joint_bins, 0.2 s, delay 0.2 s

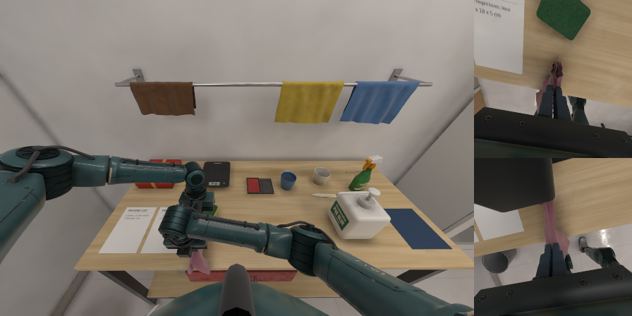R joints 45 -10 -79 84 35 -99 83, 341 138 886, 15 1 -99, 0 -100 -1, 2. L joints 84 29 -114 89 94 -68 -121, 434 135 885, -16 1 -99, -1 -100 -1, 4. Torso joints 487. Base. Head 0 38. Camera 116 0 1428, 79 0 -62, 0 -100 0

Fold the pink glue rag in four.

129 119 128 116 127 130 127 8 128 136 128 130 127 128 123 11 128 128 128 128 128 128
